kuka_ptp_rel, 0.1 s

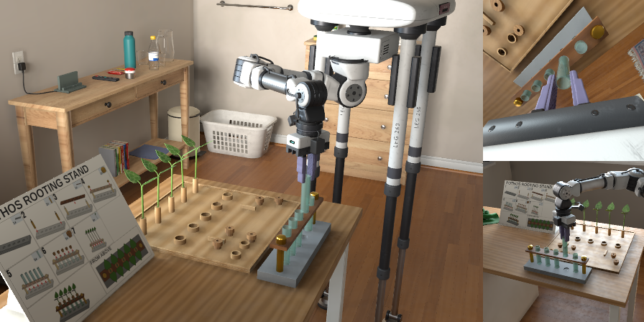R joints 41 102 -86 102 103 -91 -7, 729 98 204, 1 1 -100, -94 35 0, 23. Torso joints 650. Base. Camera 2021 689 775, -80 -49 -35, -53 85 2

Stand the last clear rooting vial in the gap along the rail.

PTP_REL {A1 0.02, A2 -1.31, A3 -1.58, A4 0.63, A5 -1.66, A6 1.31, A7 0.35}
GRIP(14.2)
